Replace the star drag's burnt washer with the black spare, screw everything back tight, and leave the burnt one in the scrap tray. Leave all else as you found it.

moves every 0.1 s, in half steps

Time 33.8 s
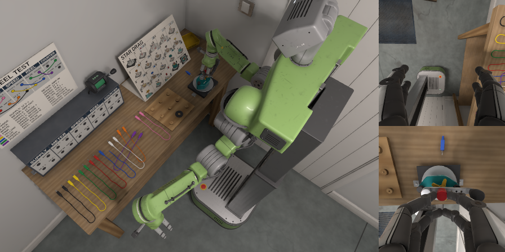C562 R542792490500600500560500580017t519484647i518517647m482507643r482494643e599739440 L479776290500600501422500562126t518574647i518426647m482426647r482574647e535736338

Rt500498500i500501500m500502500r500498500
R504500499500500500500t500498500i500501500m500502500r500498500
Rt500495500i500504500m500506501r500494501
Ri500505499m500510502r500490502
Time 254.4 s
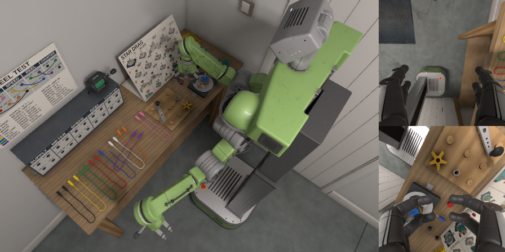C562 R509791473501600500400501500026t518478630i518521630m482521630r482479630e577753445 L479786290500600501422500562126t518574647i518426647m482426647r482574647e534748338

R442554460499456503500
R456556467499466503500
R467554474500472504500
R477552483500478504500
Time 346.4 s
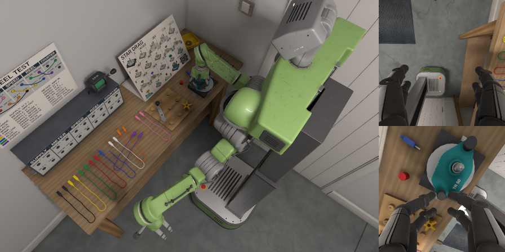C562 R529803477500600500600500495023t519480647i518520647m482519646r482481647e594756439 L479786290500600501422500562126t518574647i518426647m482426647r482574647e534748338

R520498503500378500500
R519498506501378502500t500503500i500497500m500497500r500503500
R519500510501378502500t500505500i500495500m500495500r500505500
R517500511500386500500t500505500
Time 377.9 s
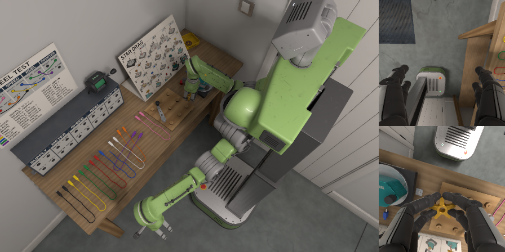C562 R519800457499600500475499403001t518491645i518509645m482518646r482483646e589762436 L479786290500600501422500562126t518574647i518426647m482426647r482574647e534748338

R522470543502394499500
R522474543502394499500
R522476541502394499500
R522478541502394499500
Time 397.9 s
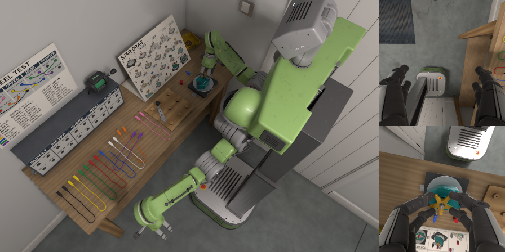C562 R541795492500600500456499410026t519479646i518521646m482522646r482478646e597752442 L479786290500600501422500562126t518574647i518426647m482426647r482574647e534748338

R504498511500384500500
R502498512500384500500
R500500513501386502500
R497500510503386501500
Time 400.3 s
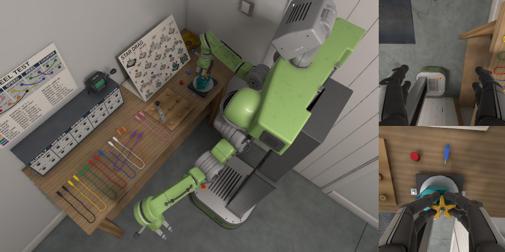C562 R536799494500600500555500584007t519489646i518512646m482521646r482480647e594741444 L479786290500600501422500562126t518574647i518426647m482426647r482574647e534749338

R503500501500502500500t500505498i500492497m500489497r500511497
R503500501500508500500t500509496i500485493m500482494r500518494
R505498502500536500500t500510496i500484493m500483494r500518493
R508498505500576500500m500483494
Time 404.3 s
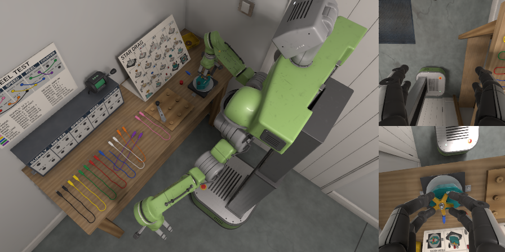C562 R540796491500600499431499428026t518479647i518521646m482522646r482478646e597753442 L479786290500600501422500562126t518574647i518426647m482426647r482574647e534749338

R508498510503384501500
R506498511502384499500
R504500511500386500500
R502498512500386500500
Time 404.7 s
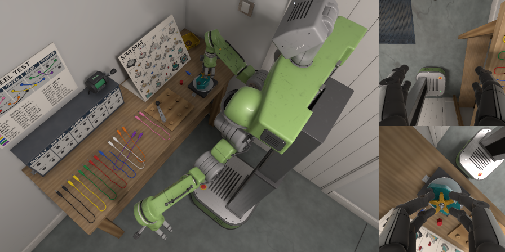C562 R541796493500600499508499400026t518479647i518521646m482521646r482478646e597749443 L479786290500600501422500562126t518574647i518426647m482426647r482574647e534749338

R500498511501386502500
R497498510503386501500
R495500508503386501500
R492500507501384502500
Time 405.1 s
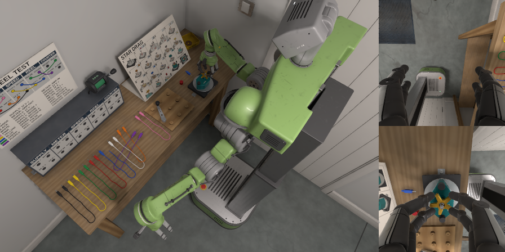C562 R540796495500600500579500439026t518479647i518521646m482521646r482478646e596745443 L479786290500600501422500562126t518574647i518426647m482426647r482574647e534749338

R491498503500384500500
R490498502500386500500
R491498499501386502500
R493498498501386502500
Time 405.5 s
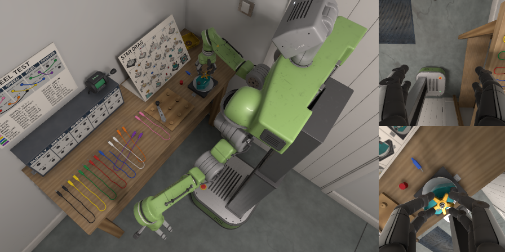C562 R537796496500600499596500528026t518479647i518521646m482521646r482478646e594741445 L479786290500600501422500562126t518574647i518426647m482426647r482574647e534749338

R493500494501384502500
R493500492501386502500
R496506495501414502500
R499514498500458500500t500501500
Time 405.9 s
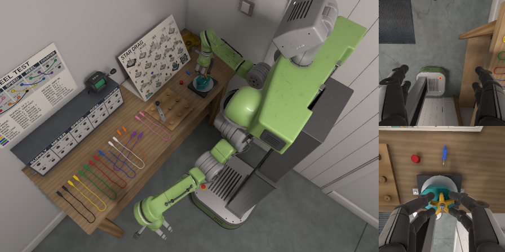C562 R536797494500600500556501583026t518479647i518521646m482521646r482478646e594739444 L479786290500600501422500562126t518574647i518426647m482426647r482574647e534749338

R502520499500490500500t500505500i500496500m500496500r500505500
R502518499
R504510499t500505500i500496500m500495500
Rt500505500i500495500m500501500r500505500
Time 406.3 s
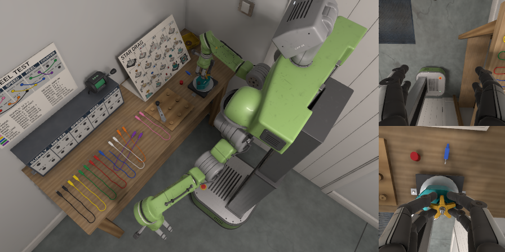C562 R536799494500600500555501584017t518484647i518517646m482520647r482481647e594740444 L479786290500600501422500562126t518574647i518426647m482426647r482574647e534749338

Rt500505500m500501500r500501500
R503502501t500505500i500495500
R503502501i500495500
Rt500501500i500498500m500499500r500502500
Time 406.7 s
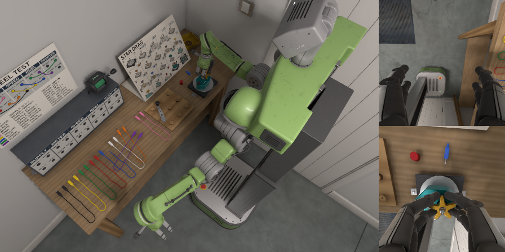C562 R536800494500600499555501584007t518489647i518513646m482521647r482482647e594740444 L479786290500600501422500562126t518574647i518426647m482426647r482574647e534749338

Rt500504498i500495498m500492498r500508498
Rt500509495i500489494m500484494r500516494
R503498501500504500500t500513493i500483491m500479491r500522490
R505498502500518500500t500510496i500487494m500483494r500518493
R508498504500556500500t500506497i500491496m500487495r500514494
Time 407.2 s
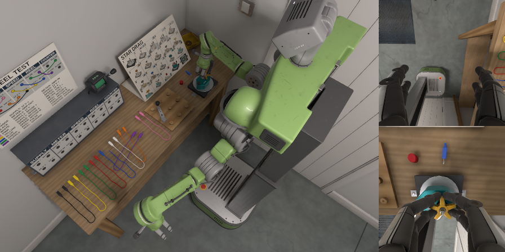C562 R536800495500600499559501580001t518492645i518509645m482519646r482484646e594740444 L479786290500600501421500562126t518574647i518426647m482426647r482574647e534749338

R511496507500594500500t500507497i500490496m500486495r500515494
R513498506500612500500t500509496i500488495m500484494r500517493
R514498503500614500500t500510495i500487494m500482493r500519492
R515498501500614500500t500511495i500486494m500481493r500520492
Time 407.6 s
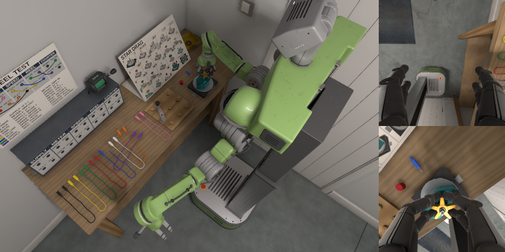C562 R538800496499600500600501510001t518492645i518509645m482519646r482484646e595744444 L479786290500600501421500562126t518574647i518426647m482426647r482574647e534749338

R516498498500616500500i500486493r500520491
R515498494500614500500
R514498493499614498500
R511498490497614499500
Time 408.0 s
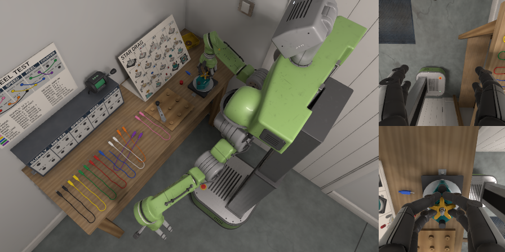C562 R540800495500600500574500433001t518492645i518509645m482518646r482483646e596748443 L479786290500600501422500562126t518574647i518426647m482426647r482574647e534749338

R510498488498614501500
R508498486500614500500
R505498485499614498500
R501498487497614499500
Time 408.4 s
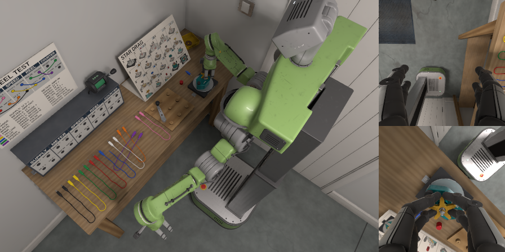C562 R541800493500600500510500401001t518492645i518509645m482518646r482483646e598752442 L479786290500600501422500562126t518574647i518426647m482426647r482574647e534749338

R500498487498614501500
R497498486498614501500
R495498487498614501500
R492498490498614501500
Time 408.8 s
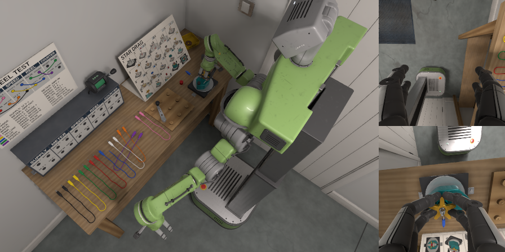C562 R541800491499600500426499433001t518492645i518509645m482518646r482484646e597755442 L479786290500600501422500562126t518574647i518426647m482426647r482574647e534749338

R491498493500614500500
R490496495500614500500
R490498497498614501500
R489498500498614501500
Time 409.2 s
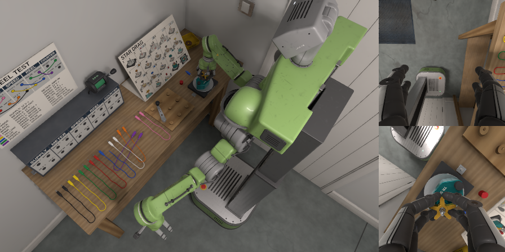C562 R539800490500600500400500499001t518492645i518509645m482518646r482484646e596759442 L479786290500600501422500562126t518574647i518426647m482426647r482574647e534749338

R490498502498614501500
R491498505500614500500
R494496507500602500500t500507497i500491496m500487495r500514495
R498496505500562500500t500502499i500497499m500496499r500504499
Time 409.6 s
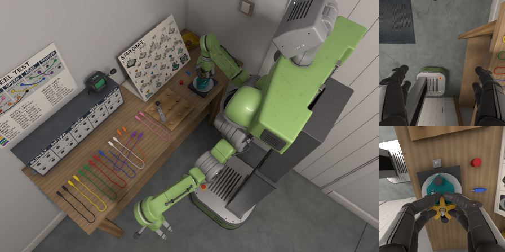C562 R536800491500600500434500576001t518492646i518509645m482518646r482483646e593761444 L479786290500600501422500562126t518574647i518426647m482426647r482574647e534749338

R501492502501524502500t500499500i500501500m500501500r500499500
R502478499501504502500t500499500i500501500m500501500r500499500
R502468499500488500500t500499500i500502500m500501500r500499500
R507478495500448500500t500498500i500502500m500502500r500499500
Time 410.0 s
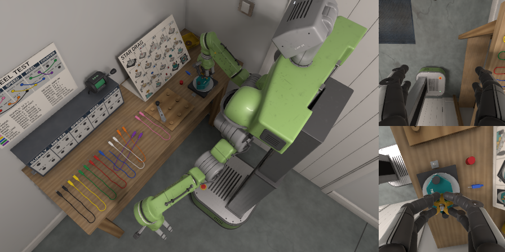C562 R536796491500600500432500574005t518490646i518511645m482520646r482482647e592760445 L479786290500600501421500562126t518574647i518426647m482426647r482574647e534749338

R511494494500408500500t500490500i500508501m500506500r500494500
R513500495500388500500t500490500i500509501m500505500r500495500
R514500497500384500500i500508501m500502500r500498500
R515500499500384500500t500496501m500498500
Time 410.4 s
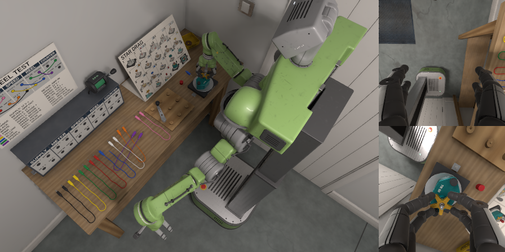C562 R538796490499600500400499503023t518480646i518520646m482524646r482477647e595757443 L479786290500600501422500562126t518574647i518426647m482426647r482574647e534749338

R515500501500386500500m500497500
R514500503500386500500
R513500506500386500500i500501500
R509498507501386502500
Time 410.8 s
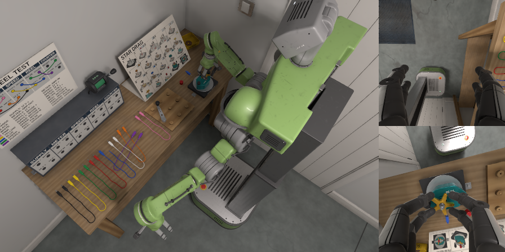C562 R541796491500600499431499428026t518478647i518521646m482522646r482478647e596754442 L479786290500600501422500562126t518574647i518426647m482426647r482574647e534749338

R508498510501384502500
R506498511503384501500
R506500511502386499500
R504500511502386499500
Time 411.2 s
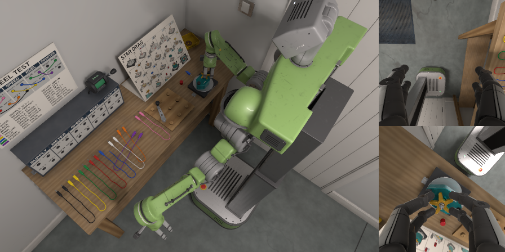C562 R541796493500600499507499400027t518478647i518521646m482522646r482478647e597750442 L479786290500600501422500562126t518574647i518426647m482426647r482574647e534749338

R500500511500386500500
R497498510501386502500
R495498510501384502500
R495498508501384502500
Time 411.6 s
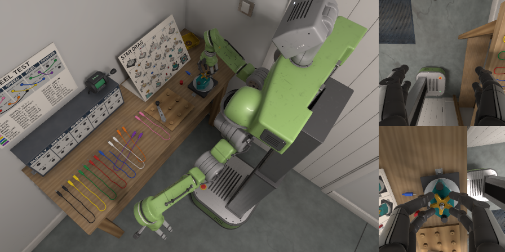C562 R540796495500600499579500439027t518478647i518521646m482522646r482478647e596746444 L479786290500600501422500562126t518574647i518426647m482426647r482574647e534749338

R493498505503386501500
R492500503503386501500
R492500501500386500500
R491498499500384500500
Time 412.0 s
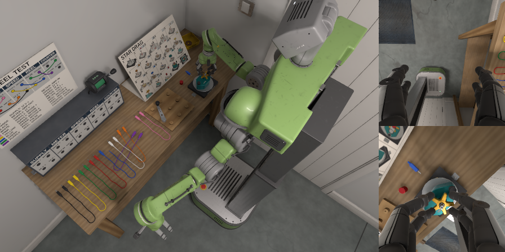C562 R538796496500600499598500518027t518478647i518521646m482522646r482478647e595743445 L479786290500600501422500562126t518574647i518426647m482426647r482574647e534749338

R490498495501384502500
R491500493501386502500
R495500493501396502500
R499510496501436502500
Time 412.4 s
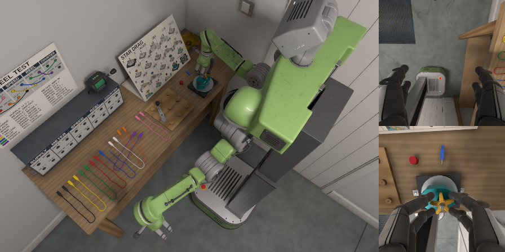C562 R536796495500600500558501581027t518478647i518521646m482522646r482478647e594739444 L479786290500600501422500562126t518574647i518426647m482426647r482574647e534749338

R501518497t500504500i500497500m500497500r500504500
R502520499500498500500t500506500i500496500m500495500r500505500
R503514501i500496500r500505500
Rt500506500i500496500m500501500r500505500
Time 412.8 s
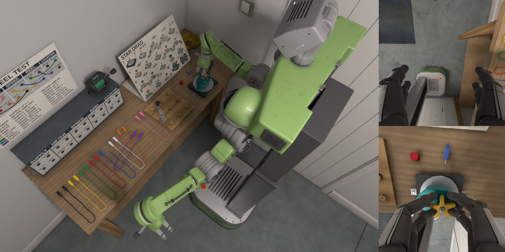C562 R536800494500600500555500584018t518484647i518518646m482520647r482481647e594740444 L479786290500600501422500562126t518574647i518426647m482426647r482574647e534749338

Rt500506500i500496500m500501500r500501500
Rt500506500i500496501
Ri500496500r500500499
Ri500495500
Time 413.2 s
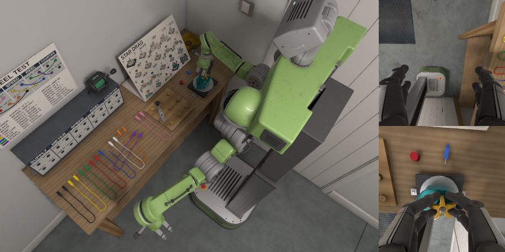C562 R536800494500600500555500583007t518490647i518514647m482521647r482481647e594741444 L479786290500600501422500562126t518574647i518426647m482426647r482574647e534749338

Rt500503498i500495498m500495498r500506498
R503500501500504500500t500508496i500489495m500487496r500514496
R504500500500518500500t500513494i500484492m500480493r500521492
R508500504500556500500t500509496i500490495m500486495r500515495
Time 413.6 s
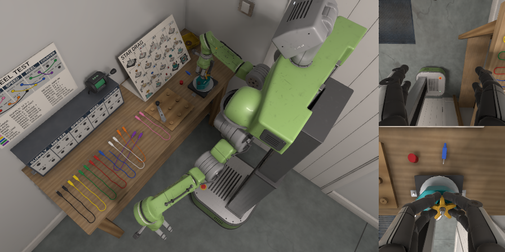C562 R536800494500600500559500580002t518492646i518510645m482519646r482484646e594741444 L479786290500600501421500562126t518574647i518426647m482426647r482574647e534749338

R511500507500592500500
R515498505500612500500t500509496i500488495m500484495r500516494
R516498503500616500500t500510495i500486493m500482493r500518492
R515500501500614500500t500512494i500484492m500481492r500520491
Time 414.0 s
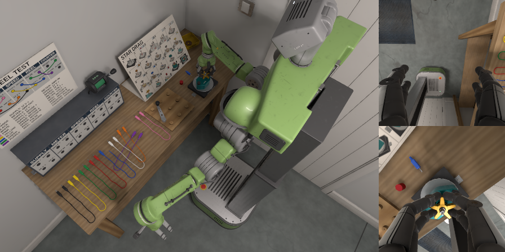C562 R538800496500600500600500509001t518492646i518510645m482519646r482484646e595744444 L479786290500600501421500562126t518574647i518426647m482426647r482574647e534749338

R516500498500614500500i500485493
R515498494500614500500r500520492
R514498493498616501500
R511498490498616501500
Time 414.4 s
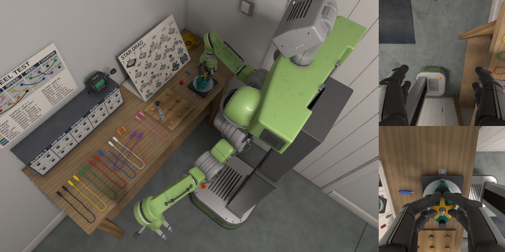C562 R540800495499600500574501433001t518492646i518509645m482518646r482484646e596748443 L479786290500600501422500562126t518574647i518426647m482426647r482574647e534749338

R510498488497614499500
R508498486497614499500
R505498485499614498500
R503498486500614500500e502510495
